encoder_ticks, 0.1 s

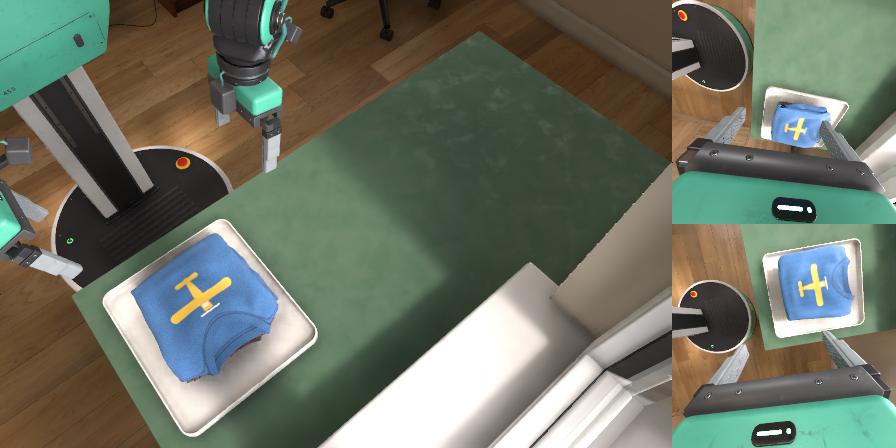R joints 104 51 -91 118 -76 78 -20, 513 -160 244, 8 27 -96, 100 -7 7, 110. L joints 121 38 -115 104 119 -70 -35, 562 135 245, 0 -21 -98, 100 -4 0, 110. Torso joints 569. Base. Camera 1025 -91 846, -38 32 -87, 69 73 -3
3233,2626,1008,3387,1180,2938,1825,110,3424,2482,738,3236,3401,1257,1645,110,569,0,0,2048

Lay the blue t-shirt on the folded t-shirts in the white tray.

done
